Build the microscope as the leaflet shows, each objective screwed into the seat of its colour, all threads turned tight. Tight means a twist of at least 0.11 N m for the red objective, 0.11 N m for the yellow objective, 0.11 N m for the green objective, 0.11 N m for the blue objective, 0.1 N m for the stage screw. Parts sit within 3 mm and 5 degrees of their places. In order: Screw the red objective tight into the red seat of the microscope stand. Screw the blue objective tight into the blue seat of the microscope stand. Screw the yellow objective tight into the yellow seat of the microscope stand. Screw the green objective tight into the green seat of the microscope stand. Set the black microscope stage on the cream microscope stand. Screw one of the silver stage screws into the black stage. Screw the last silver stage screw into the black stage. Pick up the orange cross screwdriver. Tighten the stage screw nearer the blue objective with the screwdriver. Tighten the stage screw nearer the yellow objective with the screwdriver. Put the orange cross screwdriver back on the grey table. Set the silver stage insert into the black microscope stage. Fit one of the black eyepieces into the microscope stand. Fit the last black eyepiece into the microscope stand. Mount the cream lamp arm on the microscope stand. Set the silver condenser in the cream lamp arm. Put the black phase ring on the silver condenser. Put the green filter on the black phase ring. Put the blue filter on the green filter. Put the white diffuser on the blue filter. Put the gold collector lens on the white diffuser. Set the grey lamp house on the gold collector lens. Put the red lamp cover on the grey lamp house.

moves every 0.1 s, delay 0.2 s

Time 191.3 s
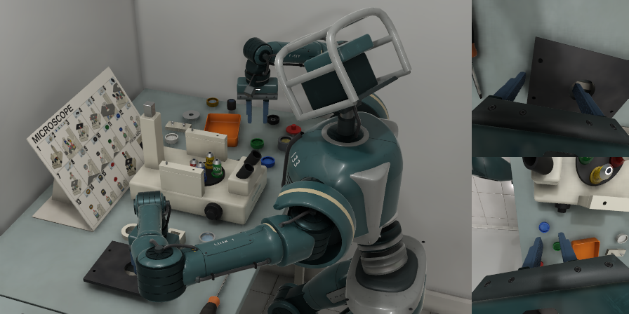C534 R514751652500600501400500503032e577718686 L452789536500600499406500534094e467715465

L500500500500500500460
L499500500500500500460
L500500500500500500490
L500500500500500500490
L500500500500500500490
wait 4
L500486501500502500500
L501471501500504500500
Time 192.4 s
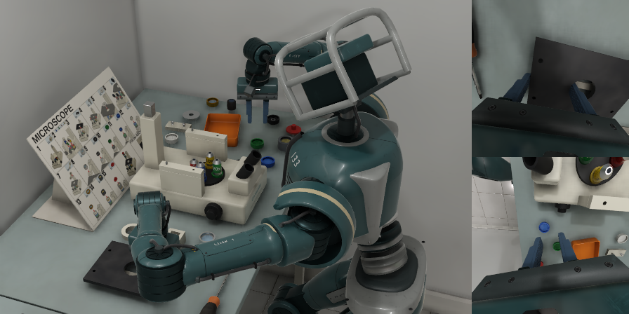C534 R514751652500600501400500503032e577718686 L452789536500600499406500534075e467715465

L503457505501509502500
L508453509501514502500e502480503
L511454515500518502500e499478510
L514457521500520501500e497479515
R501500500 L516463526501522501500e495482522
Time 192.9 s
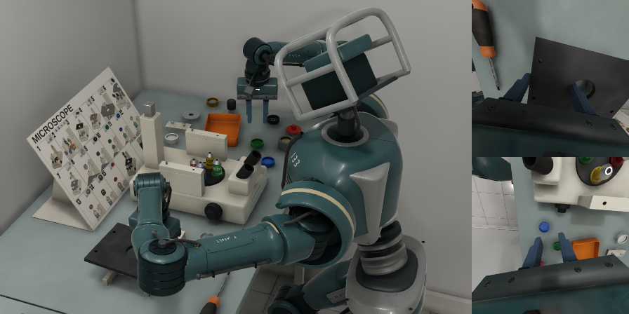C534 R514751652500600501400500503032e577718686 L453775538501600499411501546075e467710464

L516468530501523501500e494483526
L515472535501524501500e493484532
L513476538501525501500e493487535
L511479541501526501500e494489539
L509482542501526501500e495492540
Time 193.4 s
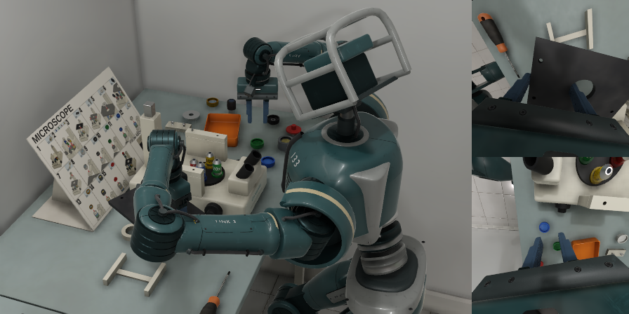C534 R514751652500600501400500503032e577718686 L461757552500600498437502577075e464700477

L507485544502525501500e497494542
L506487545502525501500e499496542
L504489546502525501500e501498543
L502491546502524500500e503501543
L500494547502522500500e506501544
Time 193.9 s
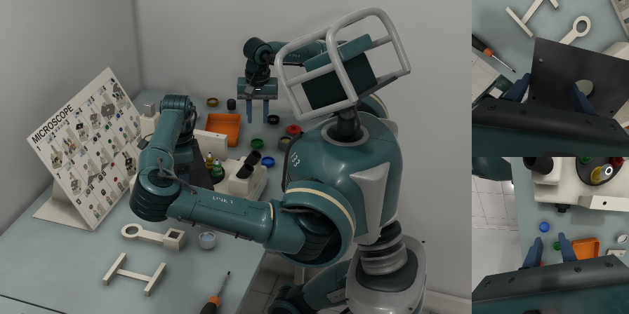C534 R514751652500600501400500503032e577718686 L466748575500600497481502598075e462696501

L498496547502520500500e509502543
L496498547502518500500
L495501545502516500500
L495504535502512500500
L496506524502508500500
